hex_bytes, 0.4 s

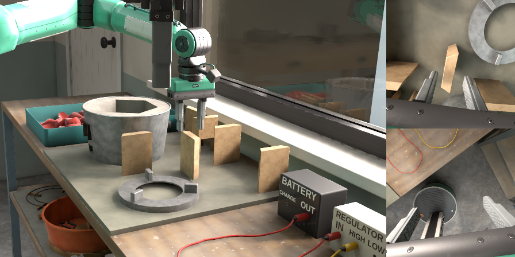R -36 108 638, 0 100 0, 7 0 -100, 110. L 3 362 1283, 0 100 1, -91 0 -42, 44. Base. Camera 507, 1 28 96, 100 -3 0

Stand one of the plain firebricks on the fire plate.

8008008008008008000007F27F582180080080098C800800800
